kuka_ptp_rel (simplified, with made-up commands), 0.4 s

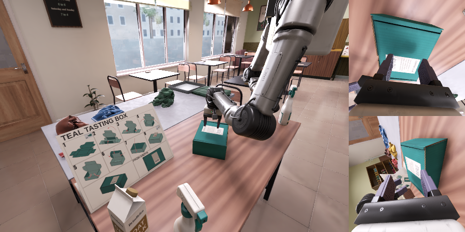R joints 15 26 -114 108 -55 -99 18, 161 -69 186, 88 6 -47, -47 -3 -88, 60. L joints 10 24 -59 110 20 -93 -26, 293 86 175, 3 0 -100, 100 6 3, 60. Torso joints 721. Base. Camera 165 884 613, 36 -82 -44, -92 -39 -3

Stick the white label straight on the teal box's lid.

L: PTP_REL {A1 0.26, A2 4.53, A3 2.62, A4 4.00, A5 3.47, A6 -0.88, A7 -1.26}
